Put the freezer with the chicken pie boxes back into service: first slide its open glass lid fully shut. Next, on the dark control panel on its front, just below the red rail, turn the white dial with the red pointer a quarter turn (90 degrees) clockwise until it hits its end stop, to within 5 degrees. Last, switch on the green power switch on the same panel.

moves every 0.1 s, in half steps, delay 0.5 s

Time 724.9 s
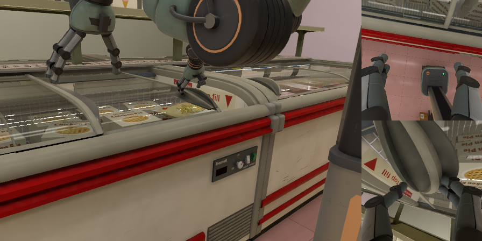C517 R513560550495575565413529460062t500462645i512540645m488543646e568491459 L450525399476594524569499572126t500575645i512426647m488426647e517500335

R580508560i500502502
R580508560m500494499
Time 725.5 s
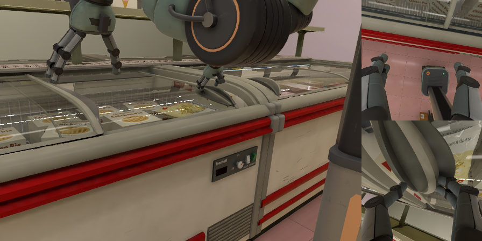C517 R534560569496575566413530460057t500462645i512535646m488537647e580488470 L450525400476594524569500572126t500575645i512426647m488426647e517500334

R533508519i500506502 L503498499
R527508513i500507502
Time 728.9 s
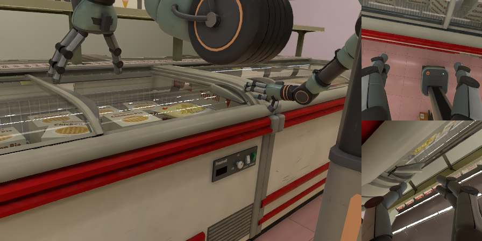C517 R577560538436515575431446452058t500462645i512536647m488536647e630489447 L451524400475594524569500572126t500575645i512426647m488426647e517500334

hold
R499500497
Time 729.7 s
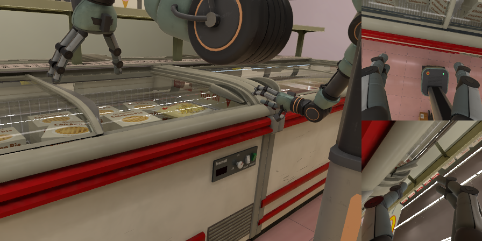C517 R582561528436500577441435451058t500462645i512536647m488536647e625493443 L451524400475594524569500572126t500575645i512426647m488426647e517500334

R501530498e503534499 L501532498e499534502
R499540497e500542500 L499540497e500540500
R499546497e494546501 L499546497e500544500
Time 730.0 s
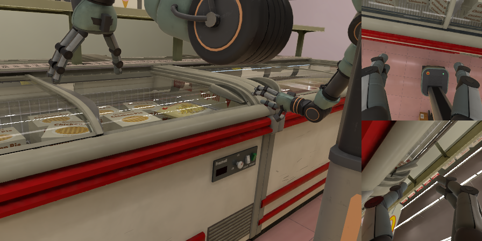C517 R582561528436500577441435451058t500462645i512536647m488536647e624493443 L451525400475594524569500572126t500575645i512426647m488426647e517500334

R501552498e486550507 L499552497e503544499
R501554498e484550509 L501554498e504544498
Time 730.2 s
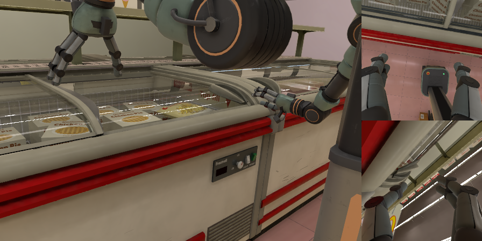C517 R582563528436500577441435451058t500462645i512536647m488536647e624495443 L451526400475594524569500572126t500575645i512426647m488426647e517502334

R498546499e493546503 L501548498e503544499
R498542499e501544498 L501542498e500544500
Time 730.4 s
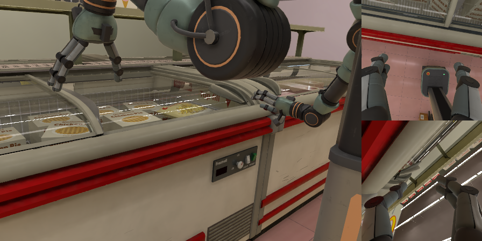C517 R582567528436500577441435451058t500462645i512536647m488536647e625498443 L451530400475594524569500572126t500575645i512426647m488426647e517505334

R501540498e504544498 L501542498e499544502
R501540498e500542500 L499542497e499544502
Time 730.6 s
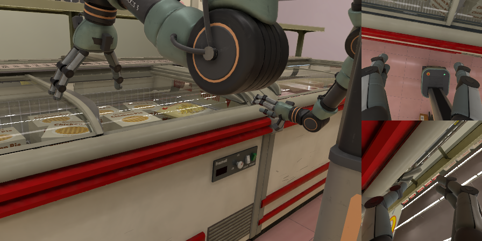C517 R582571528436500577441435451058t500462645i512536647m488536647e624503443 L451535400475594524569500572126t500575645i512426647m488426647e517509334

R501544498e499544502 L499544497e500544500
R501544498e496546502 L499544497e500544500
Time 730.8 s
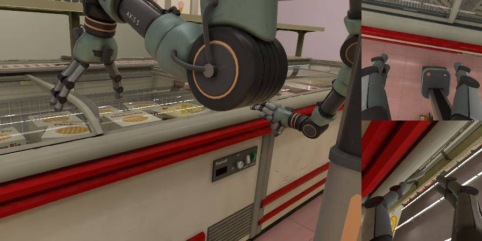C517 R582577528436500577441436451058t500462645i512536647m488536647e622508444 L451540400475594524569500572126t500575645i512426647m488426647e517514334

R501542498e500544500 L501542498e500544500
R500540500e504542498 L501540498e499544502
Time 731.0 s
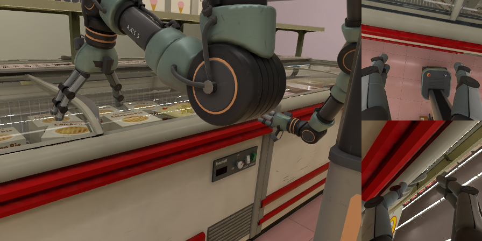C517 R582582528436500577441435451058t500462645i512536647m488536647e622513444 L451545400476594524569500572126t500575645i512426647m488426647e517519334

R500542500e501544498 L501542498e500544500
R501542498e501544498 L501542498e499544502
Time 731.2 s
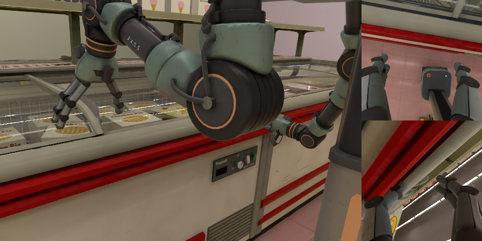C517 R582585528436500577441435451058t500462645i512536647m488536647e622517444 L451549400476594524569500572126t500575645i512426647m488426647e517523334

R499544497e498544499 L499544497e500544500
R499542497e501544498 L499542497e500544500
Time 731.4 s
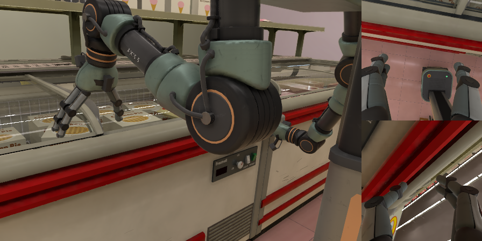C517 R582590528436500577441435451058t500462645i512536647m488536647e622522444 L451553400475594524569500572126t500575645i512426647m488426647e517528334

R500540500e504542498 L499542497e499544502
R501542498e503544499 L501544498e499544502
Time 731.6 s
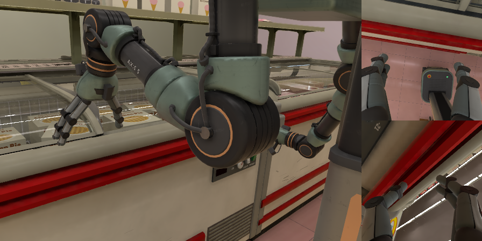C517 R582596528436500577441435451058t500462645i512536647m488536647e622526444 L451559400476594524569500572126t500575645i512426647m488426647e517532334

R501542498e503544499 L500542500e499546502
R499542497e500544500 L500542500e500544500
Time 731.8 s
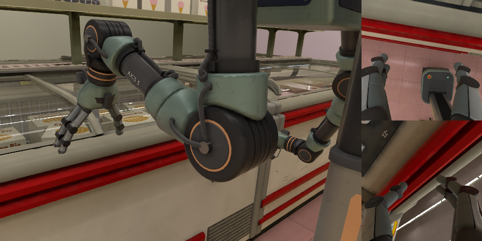C517 R582599528436500577441435451058t500462645i512536647m488536647e622531444 L451562400475594524569500572126t500575645i512426647m488426647e517537334

R500542500e497544501 L501544498e500542500
R500540500e500544500 L501542498e500544500
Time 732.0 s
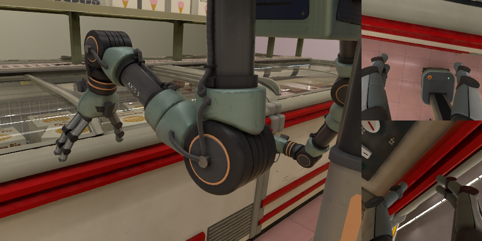C517 R582605528436500577441435451058t500462645i512536647m488536647e622535444 L451568400475594524569500572126t500575645i512426647m488426647e517541334

R501540498e503542499 L499540497e500544500
R501542498e504542498 L499540497e499544502
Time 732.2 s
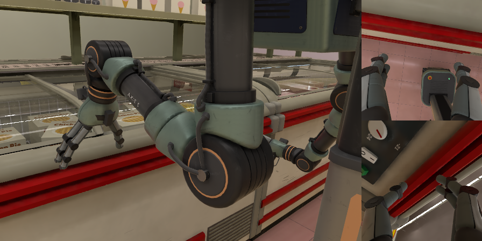C517 R582609528436500577441435451058t500462645i512536647m488536647e622540444 L451573400475594524569500572126t500575645i512426647m488426647e517546334

R499544497e500544500 L499544497e500544500
R498544499e497544501 L501544498e500544500
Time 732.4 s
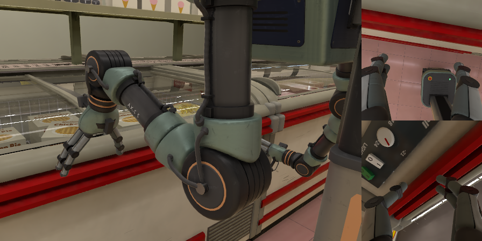C517 R582614528436500577441435451058t500462645i512536647m488536647e622544444 L451577400475594524569500572126t500575645i512426647m488426647e517551334

R501544498e499546502 L500546500e500544500
R500540500e504544498 L501542498e500544500
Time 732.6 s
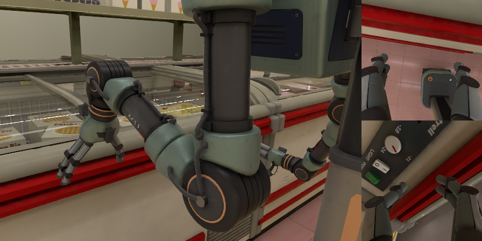C517 R582618528436500577441435451058t500462645i512536647m488536647e622549444 L451582400476594524569500572126t500575645i512426647m488426647e517555334

R501540498e503544499 L501542498e500544500
R501540498e501544498 L501542498e500544500
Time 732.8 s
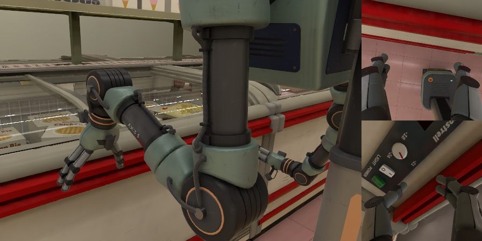C517 R582623528436500577441435451058t500462645i512536647m488536647e622554444 L451586400475594524569500572126t500575645i512426647m488426647e517560334

R501540498e504544498 L498542499e499544502
R500536500e511542495 L498536499e496546502
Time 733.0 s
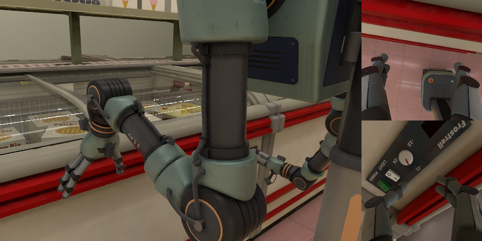C517 R582628528436500577441435451058t500462645i512536647m488536647e622558444 L451591400475594524569500572126t500575645i512426647m488426647e517564334

R500528500e516536491 L499528497e495542504
R499520497e512526493 L501520498e498530503
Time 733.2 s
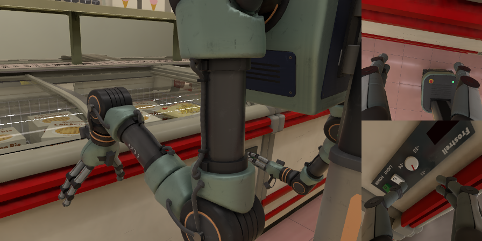C517 R582632528436500577441435451058t500462645i512536647m488536647e622563444 L451595400476594524569500572126t500575645i512426647m488426647e517569334

R499512497e504514498 L501512498e499516502
hold
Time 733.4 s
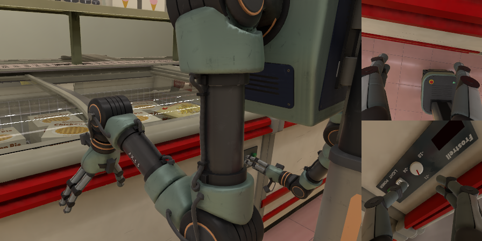C517 R582636528436500577441435451058t500462645i512536647m488536647e622567444 L451600400476594524569500572126t500575645i512426647m488426647e517573334

R500500500
hold
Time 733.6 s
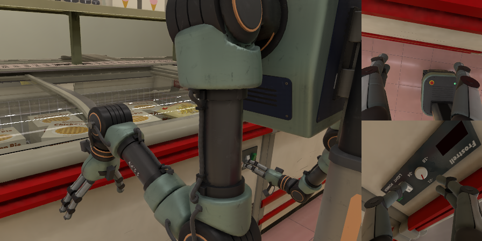C517 R582641528436500577441435451058t500462645i512536647m488536647e623571444 L451604400475594524569500572126t500575645i512426647m488426647e517578334

hold
R497498501t500501500i500499500m500499500
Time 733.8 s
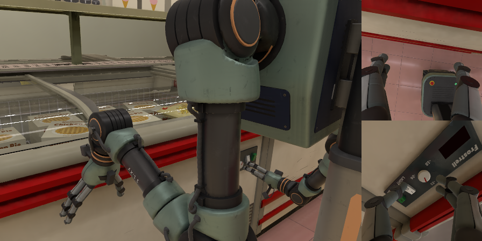C517 R582643528436500577441435451058t500462645i512536647m488536647e625575443 L451606400475594524569500572126t500575645i512426647m488426647e517582334

R486494510t500505500i500495500m500495500
R472490520
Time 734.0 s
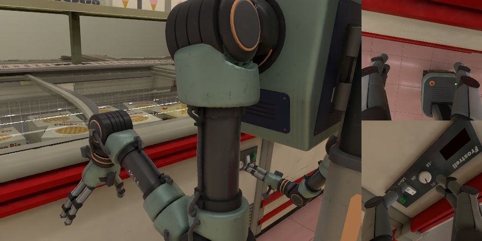C517 R582644528436500577441435451058t500462645i512536647m488536647e625575443 L451607400475594524569500572126t500575645i512426647m488426647e517582334

R468488527501498498500t500505500i500494500m500495500
R470492528t500505500i500494500m500494500
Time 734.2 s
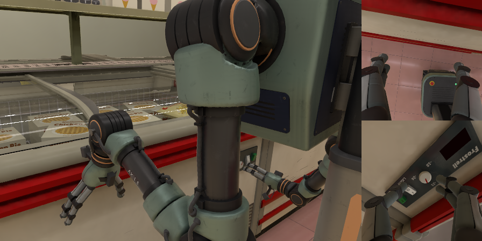C517 R582644528436500577441435451058t500462645i512536647m488536647e625575443 L451607400475594524569500572126t500575645i512426647m488426647e517582334

R477494523t500505500i500494500m500494500
R485498516t500505500i500494500m500494500
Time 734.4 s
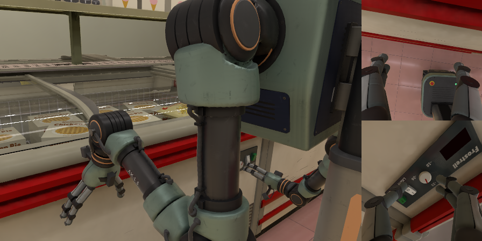C517 R582644528436500577441435451057t500462645i512536647m488536647e625575443 L451607400475594524569500572126t500575645i512426647m488426647e517582334

R489498509t500505500i500494500m500494500
R494498506t500505500i500494500m500494500
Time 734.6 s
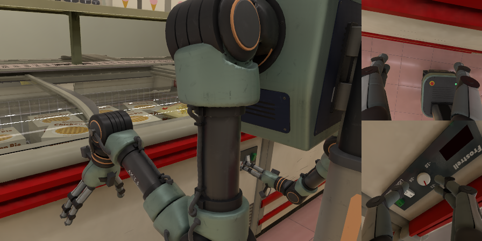C517 R578643531436500577441435451050t500466645i512533647m488533647e624575444 L451607400475594524569500572126t500575645i512426647m488426647e517582334

Rt500505500i500494500m500494500
R500498500t500505500i500494500m500494500
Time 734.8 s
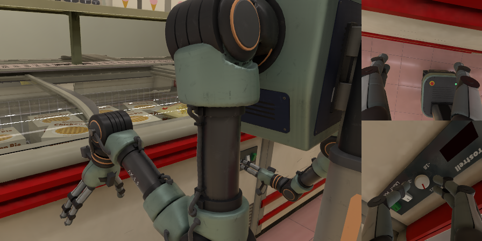C517 R575642534435500576441436450044t500468646i512529647m488530647e622576446 L451607400475594524569500572126t500575645i512426647m488426647e517582334

Rt500505500i500494500m500494500
Rt500501499i500498499m500498499
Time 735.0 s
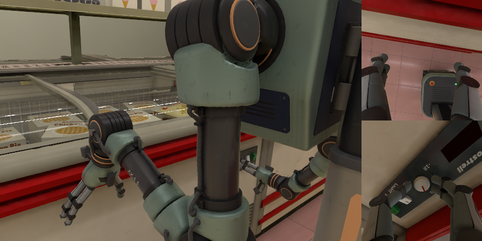C517 R574642535435500576441436450038t500471646i512526647m488526647e621576447 L451607400475594524569500572126t500575645i512426647m488426647e517582334

Rt500508497i500493497m500493497
Rt500515494i500488495m500488495
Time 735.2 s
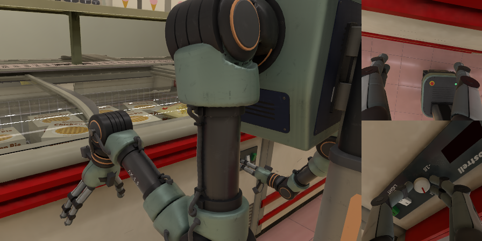C517 R573642536435500576441436450031t500474645i512522647m488523647e620576447 L451607400475594524569500572126t500575645i512426647m488426647e517582334

Rt500520492i500485494m500484494
R501498498498500503500
R501498498487500516500
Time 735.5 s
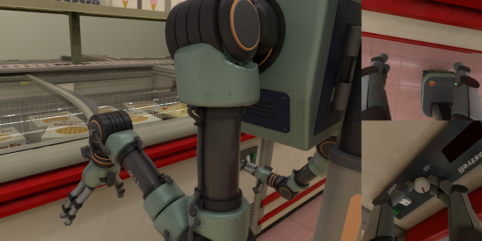C517 R573642536435500576441436450027t500476646i512520648m488521648e620576447 L451607400475594524569500572126t500575645i512426647m488426647e517582334

R501498498473500533500t500518493
R501498498456500552500
R501498498442500570500
R501498498434500578500
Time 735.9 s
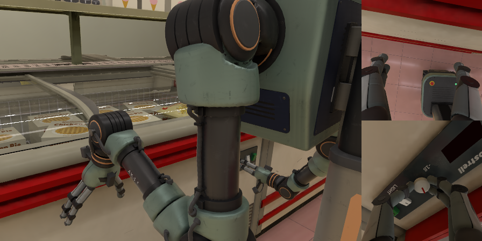C517 R573642536435500576441436450024t500478645i512518646m488519646e620576447 L451607400475594524569500572126t500575645i512426647m488426647e517582334

R501498498429500585500
R501500498430500583500
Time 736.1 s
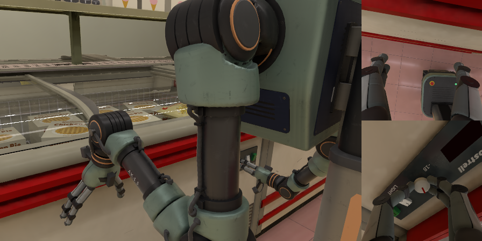C517 R573642536435500576444432453024t500478645i512518646m488519646e620576447 L451607400475594524569500572126t500575645i512426647m488426647e517582334

R501500498431500582500
R501500498437500573500
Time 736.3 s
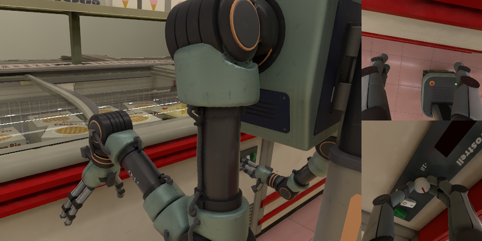C517 R573642536435500576457417464024t500478645i512518646m488519646e620576448 L451607400475594524569500572126t500575645i512426647m488426647e517582334

R501500498448500561500
R501500498459500547500
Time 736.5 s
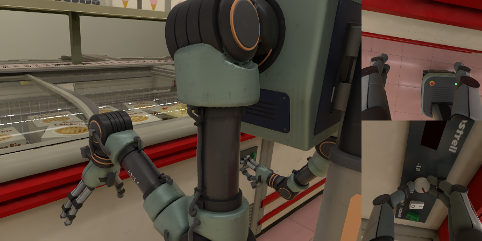C517 R573642536435499576483403485024t500478645i512518646m488519646e620576448 L451607400475594524569500572126t500575645i512426647m488426647e517582334

R501500498470500535500
R501500498482500519500
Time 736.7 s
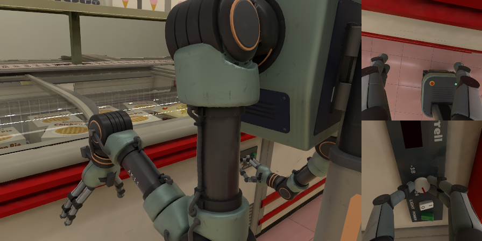C517 R573642536435499576504400503024t500478645i512518646m488519646e620576448 L451607400475594524569500572126t500575645i512426647m488426647e517582334

hold
hold
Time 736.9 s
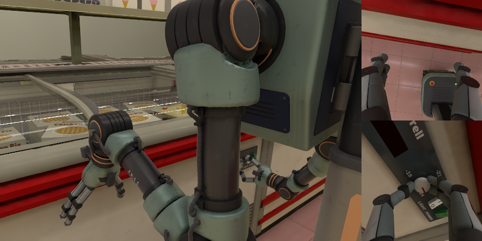C517 R573642536436499577532409526024t500478645i512518646m488520646e620576447 L451607400475594524569500572126t500575645i512426647m488426647e517582334

R505500496t500513496i500490497m500488496
R509500489t500504499i500496499m500496499
